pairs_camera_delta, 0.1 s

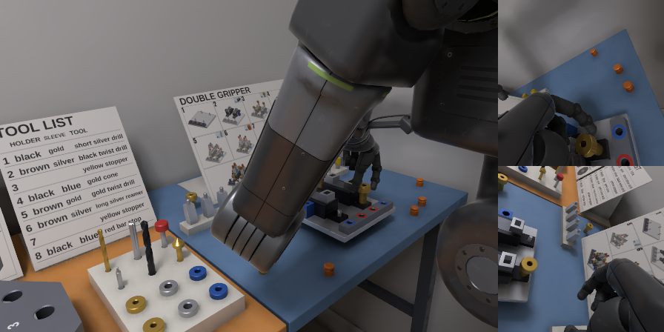R 202 -78 950, 5 93 36, -97 12 -20, 21, tips 15 22 124, 15 73 125, 6 44 74, -10 40 66, -22 39 60. L 250 42 790, 4 93 37, -51 33 -79, 6, tips 0 -33 125, 32 -62 126, 7 -44 70, -10 -42 62, -22 -41 56. Base. Camera 425, -4 -93 -36

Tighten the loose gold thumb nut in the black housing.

R: position x=+0 y=+0 z=+0 grip=-1 thumb thumb_x=+0 thumb_y=+0 thumb_z=+0 index index_x=+0 index_y=+0 index_z=+0 middle middle_x=+0 middle_y=+0 middle_z=+0 ring ring_x=+0 ring_y=+0 ring_z=+0 little little_x=+0 little_y=+0 little_z=+0 | L: position x=+0 y=+0 z=+0 grip=+10 thumb thumb_x=+10 thumb_y=+8 thumb_z=+0 index index_x=-11 index_y=-8 index_z=+0 middle middle_x=+0 middle_y=+0 middle_z=+0 ring ring_x=+0 ring_y=+0 ring_z=+0 little little_x=+0 little_y=+0 little_z=+0
